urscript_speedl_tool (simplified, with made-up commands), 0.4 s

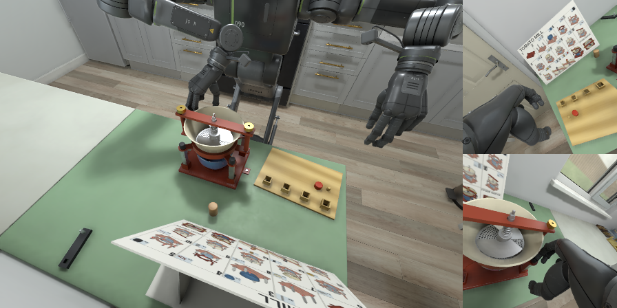R -70 426 545, 3 100 -9, -83 -3 -56, 45, tips 15 17 124, 24 77 126, 6 76 125, -10 40 66, -22 39 60. L 346 330 357, 0 100 0, 33 0 94, 45, tips 15 -17 125, 24 -77 126, 6 -77 125, -10 -40 66, -21 -39 60. Base. Camera 562, 2 76 65, 100 -3 0

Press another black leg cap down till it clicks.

right: speedl(in_tool([0.001, 0.003, -0.039, 0.00, 0.00, 0.00]), a=5)
right: rq_move(135)
right: set_thumb([0.000, 0.000, 0.000])
right: set_index([-0.003, 0.000, -0.003])
right: set_middle([0.000, 0.000, 0.000])
right: set_ring([0.000, 0.000, 0.000])
right: set_little([0.000, 0.000, 0.000])
left: speedl(in_tool([0.000, -0.003, 0.001, 0.00, 0.00, 0.00]), a=5)
left: rq_move(135)
left: set_thumb([0.000, 0.000, 0.000])
left: set_index([0.000, 0.000, 0.000])
left: set_middle([0.000, 0.000, 0.000])
left: set_ring([0.000, 0.000, 0.000])
left: set_little([0.000, 0.000, 0.000])
set_base([0.000, 0.000, 0.000])
